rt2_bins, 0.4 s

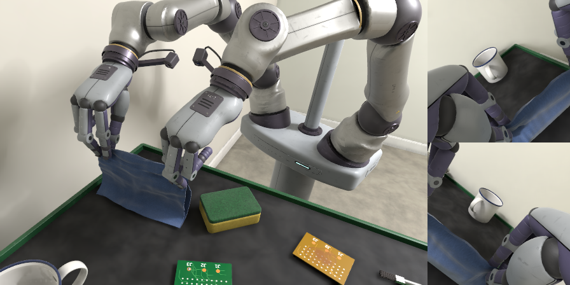R 737 -31 1048, 21 14 -97, 86 45 26, 0, tips 17 42 137, 23 58 139, 5 57 138, -11 29 79. L 685 110 1049, 12 -7 -99, -98 -17 -11, 0, tips 17 -42 138, 23 -58 139, 5 -57 138, -11 -29 79. Camera 912 392 1354, -61 -57 -55, -71 70 7

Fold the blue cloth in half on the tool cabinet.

0 96 116 98 121 142 127 255 128 128 128 128 128 128 128 128 128 128 128 128 97 117 98 125 145 125 255 128 128 128 128 128 128 128 128 128 128 128 128
